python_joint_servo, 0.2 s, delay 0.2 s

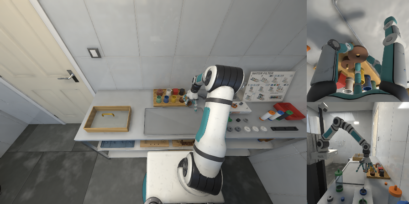R joints 16 42 92 0 47 -108, 623 -158 81, 0 0 -100, -5 100 0, 50, tips 0 -33 146, 93 -30 144, 20 27 146, -20 27 146, -100 -32 140. Torso joints 699. Base. Camera 19 185 820, 64 -1 -77, -1 -100 0
arm.servo_j([0.273, 0.729, 1.600, -0.002, 0.815, -1.889])
arm.gripper.move(0.050)
arm.move_thumb(0.000, -0.033, 0.146)
arm.move_index(0.093, -0.030, 0.144)
arm.move_middle(0.020, 0.027, 0.146)
arm.move_ring(-0.020, 0.027, 0.146)
arm.move_little(-0.100, -0.032, 0.140)
torso.move(0.699)
base.move(0.000, 0.000, 0.000)

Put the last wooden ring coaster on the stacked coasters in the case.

arm.servo_j([0.196, 0.840, 1.374, -0.002, 0.925, -1.560])
arm.gripper.move(0.036)
arm.move_thumb(0.000, -0.027, 0.143)
arm.move_index(0.094, -0.030, 0.143)
arm.move_middle(0.016, 0.023, 0.144)
arm.move_ring(-0.017, 0.023, 0.144)
arm.move_little(-0.100, -0.032, 0.141)
